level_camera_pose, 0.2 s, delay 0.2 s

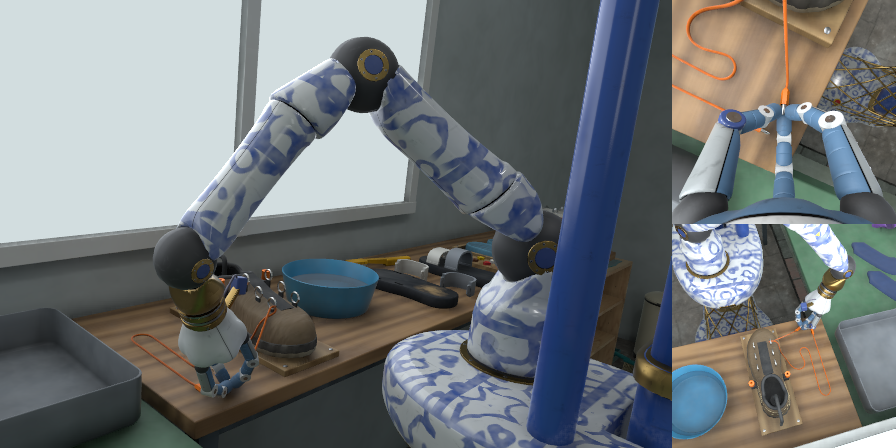R -123 412 775, 16 87 47, 69 24 -68, 2, tips 0 -11 146, 8 5 145, -5 3 144. Base. Camera 431, 2 20 98, 100 -9 0
R469603444516587547569524432002t500500500i500500500m500500500 B500500500

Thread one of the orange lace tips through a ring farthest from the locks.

R469603444516587547569524432010t500495500i504502500m497501500
